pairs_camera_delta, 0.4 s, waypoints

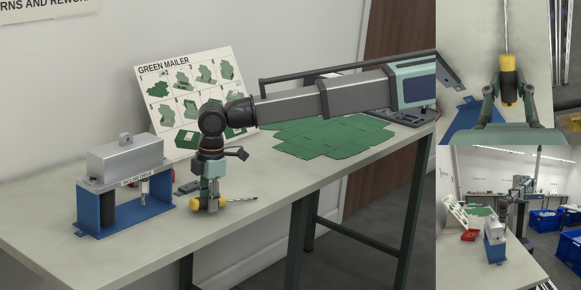R -23 148 1712, -4 93 37, 51 34 -79, 31. Camera 1581, 5 -93 -38

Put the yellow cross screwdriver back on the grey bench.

position x=-1 y=+4 z=+1 rotation rx=-0.3 ry=-0.2 rz=+0.4 grip=-10
